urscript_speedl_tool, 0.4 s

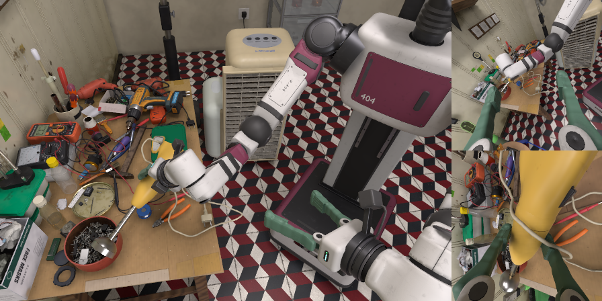R -196 668 478, -53 77 37, 74 63 -24, 54. L 125 462 271, -55 33 77, 83 23 50, 100. Camera 813, 0 75 66, 100 0 0

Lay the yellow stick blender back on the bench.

speedl(in_tool([-0.004, -0.023, 0.012, 0.46, -0.40, -0.40]), a=5) # right
rq_move(138) # right
speedl(in_tool([0.000, 0.000, 0.000, 0.00, 0.00, 0.00]), a=5) # left
rq_move(0) # left
